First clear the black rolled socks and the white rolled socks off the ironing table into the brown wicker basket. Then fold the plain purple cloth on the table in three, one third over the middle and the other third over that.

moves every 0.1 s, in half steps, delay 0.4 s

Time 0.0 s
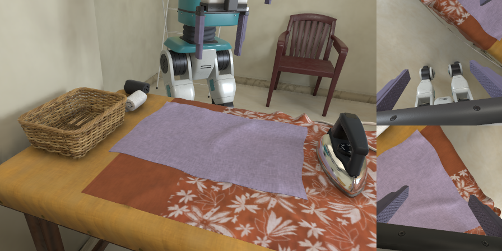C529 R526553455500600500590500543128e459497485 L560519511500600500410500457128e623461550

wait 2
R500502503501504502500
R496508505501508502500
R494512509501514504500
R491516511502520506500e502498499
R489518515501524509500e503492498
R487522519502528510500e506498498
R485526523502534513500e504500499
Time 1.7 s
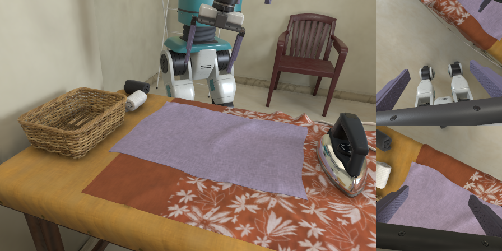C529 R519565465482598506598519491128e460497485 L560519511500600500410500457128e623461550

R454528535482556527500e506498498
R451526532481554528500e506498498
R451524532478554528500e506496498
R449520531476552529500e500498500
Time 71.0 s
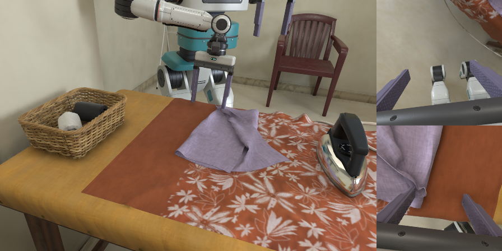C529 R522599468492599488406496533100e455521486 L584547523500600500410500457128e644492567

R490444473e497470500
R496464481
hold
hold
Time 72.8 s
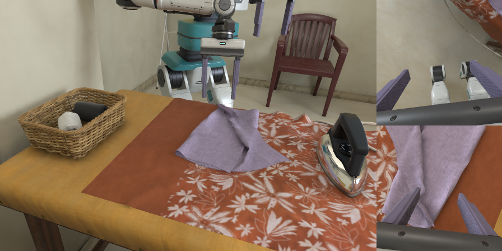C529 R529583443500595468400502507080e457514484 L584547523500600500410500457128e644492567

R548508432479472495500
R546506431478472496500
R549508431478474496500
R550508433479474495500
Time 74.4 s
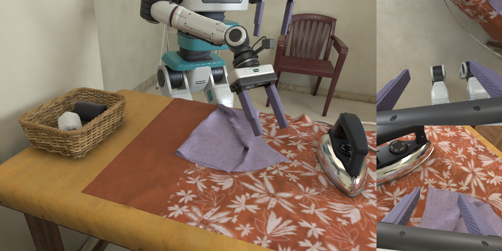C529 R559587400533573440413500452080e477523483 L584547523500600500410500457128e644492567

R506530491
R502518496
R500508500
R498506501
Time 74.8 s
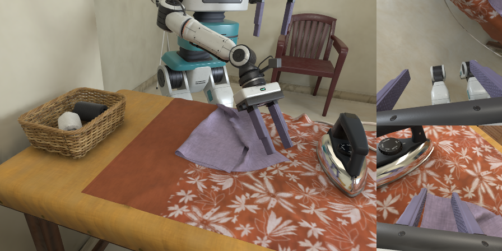C529 R564596393535571439413500451052e490530486 L584547523500600500410500457128e644492567

hold
hold
hold
hold
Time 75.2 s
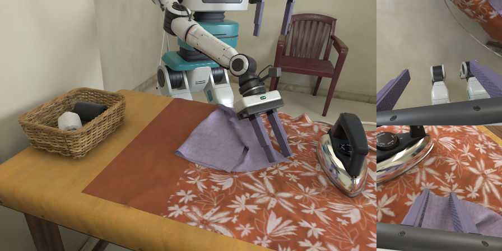C529 R565601391535571439413501451043e494533487 L584547523500600500410500457128e644492567

R498508501
R498510501
hold
R501510502500500500494
hold
R502512503503500500490
R506512505503500500490
R507512507503500500490
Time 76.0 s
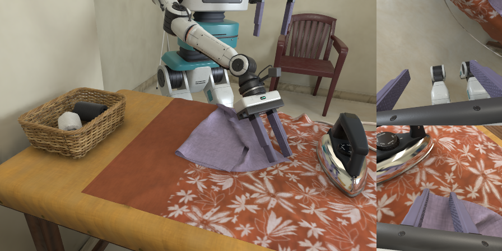C529 R565601391535570438413500451043e494533487 L584547523500600500410500457128e644492567

R509512509503498500490
R509512509503498500490
R510512510
R510512510502500499494
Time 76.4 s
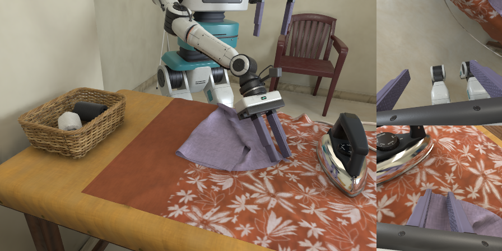C529 R565601391535570438413500451027e494533487 L584547523500600500410500457128e644492567

R512512511
R510512510503500500496
R510512510
R510512510503498500495
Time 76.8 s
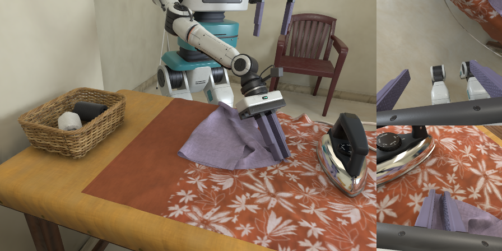C529 R566601392535570438413500451012e495533487 L584547523500600500410500457128e644492567

R510512510
R509512509
R506512508503500500500
hold
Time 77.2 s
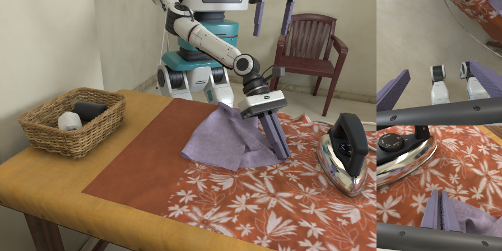C529 R567601392535570438413500451002e495533488 L584547523500600500410500457128e644492567

hold
hold
R492482506506504501500
R481462508508510501500
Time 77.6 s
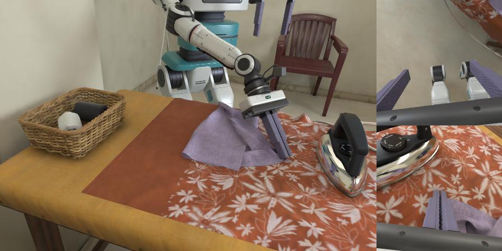C529 R568601393535570438413500451002e496533488 L584547523500600500410500457128e644492567

R458448500508518501500
R439452494511528502500
R424462485515536504500
R414470482518538505500
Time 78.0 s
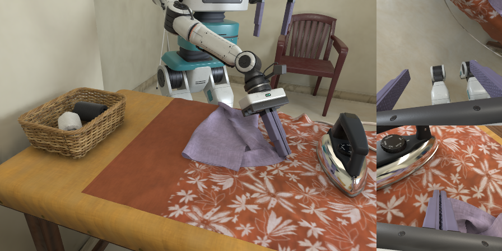C529 R567598393533571438412501453002e494532487 L584547523500600500410500457128e644492567

R409482486517540503500
R404494489517540503500
R404506492515538504500
R409516496515536504500
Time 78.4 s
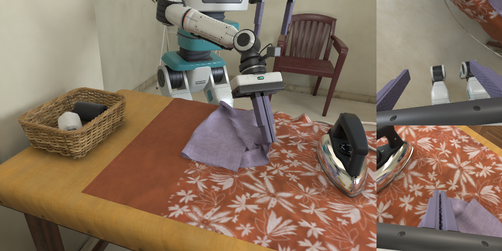C529 R553589392518578440403502474002e488524484 L584547523500600500410500457128e644492567

R418526499512530504500
R431532500510520503500
R440536498504514502500
R453536499503508500540
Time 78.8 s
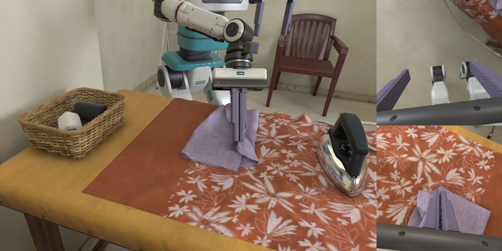C529 R532588389500585447400502504002e486521483 L584547523500600500410500457128e644492567

R473524500501504502540
R493508500500500500540
R502498499500500500540
R500498500500500500540
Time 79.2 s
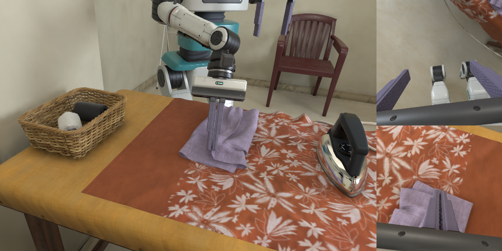C529 R517595389491588453402500518002e484523483 L584547523500600500410500457128e644492567

R503500500500500500540
R500500500
hold
hold
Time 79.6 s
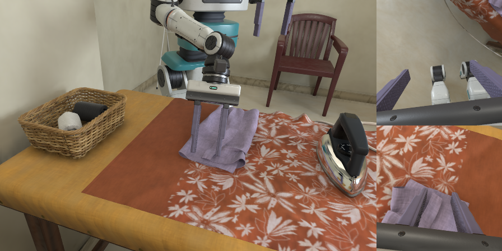C529 R515597389490588454402499519061e483524483 L584547523500600500410500457128e644492567

hold
R510478525500500500538
R520462552
R525468573510504500500
R532486587520508501500
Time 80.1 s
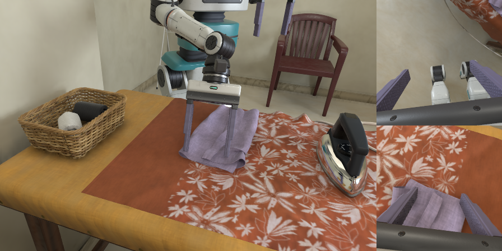C529 R515597389491588454402499519090e483524483 L584547523500600500410500457128e644492567

R537498594524510500500
R538502596526512499500
R538502596528512498500
R538504596526510499500
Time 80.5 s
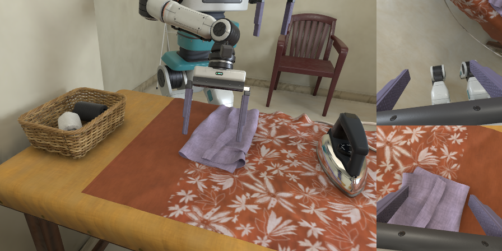C529 R520591401490590458402499521128e474520483 L584547523500600500410500457128e644492567

R535508591524510500500
R530516581523510501500
R519530551514506500500
R504540519
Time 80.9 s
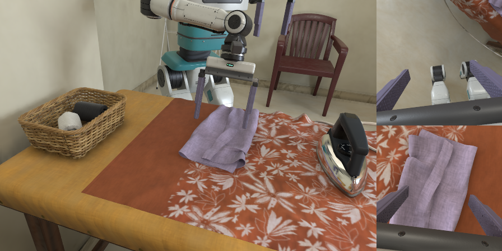C529 R528591422488596476404495529128e475519482 L584547523500600500410500457128e644492567

R497536502
R497522500
R500510500
R498504501
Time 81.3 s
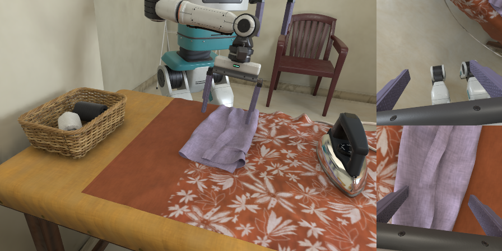C529 R533596436487599489406491533128e478521483 L584547523500600500410500457128e644492567

R488500504
R476500507
R470500509
R471500511
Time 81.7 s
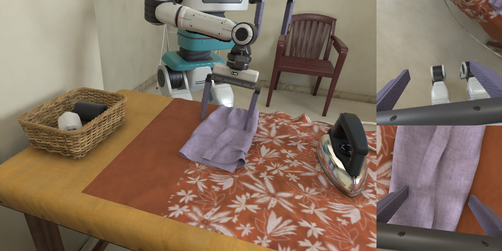C529 R533600436487599489406491533128e478524483 L584547523500600500410500457128e644492567

R471500511
R470498509
R471496508
R473492510
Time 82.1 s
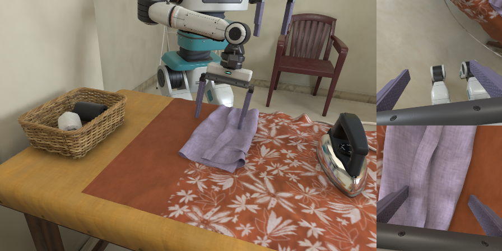C529 R528600438487599489406492533128e473524483 L584547523500600500410500457128e644492567

R473492510
R473494510e469488505
R471500511
R469504512
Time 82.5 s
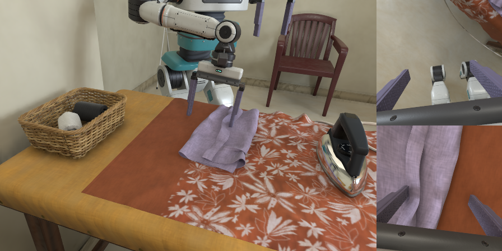C529 R521600440487599489406491533128e466523484 L584547523500600500410500457128e644492567

R468506513
R466500511
R471482508
R480460507
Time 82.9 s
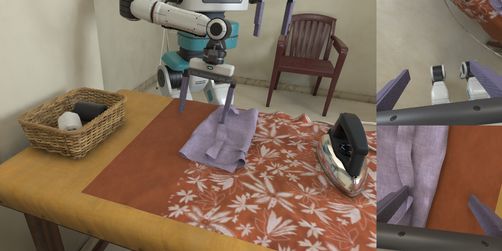C529 R515599443487599489406492533128e459522485 L584547523500600500410500457128e644492567

R489442505
R494436502
R500458500
hold
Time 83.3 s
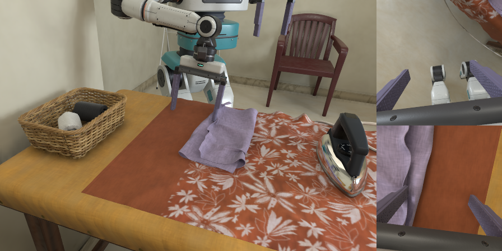C529 R508596445487599489406492533128e451521487 L584547523500600500410500457128e644492567

hold
hold
R508462514
R516424530497498500500
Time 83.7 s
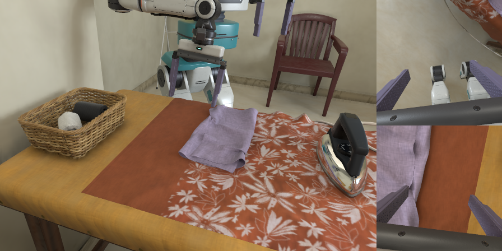C529 R507586445487599489406492533128e449516487 L584547523500600500410500457128e644492567

R524418537484494499500
R527432542474490498500
R530438545470488499500
R529442541470490499500
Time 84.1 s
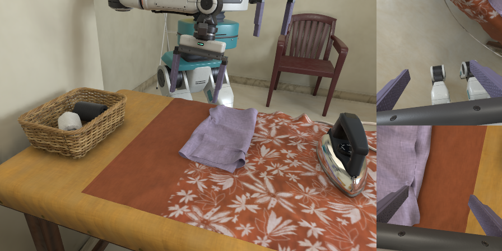C529 R509580447487599489406492533128e449515487 L584547523500600500410500457128e644492567

R517464525483494500500
R506490508
hold
hold
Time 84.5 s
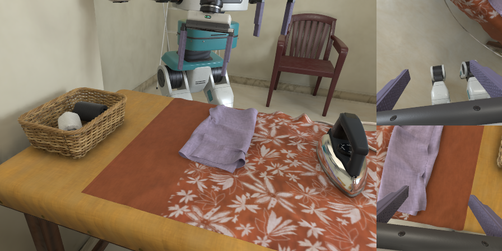C529 R514566456490595471404498527128e447510488 L584547523500600500410500457128e644492567

hold
hold
hold
hold
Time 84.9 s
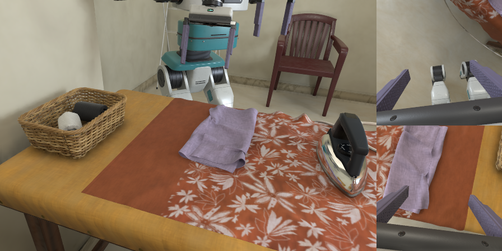C529 R516562459491593464403500525128e448508487 L584547523500600500410500457128e644492567

hold
hold
hold
hold
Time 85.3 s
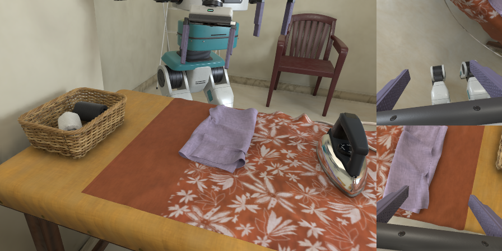C529 R516562459491593464403500525128e448508487 L584547523500600500410500457128e644492567

hold
hold
hold
hold
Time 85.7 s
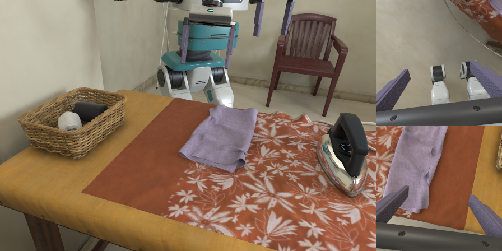C529 R516562459491593464403500525128e448508487 L584547523500600500410500457128e644492567

done
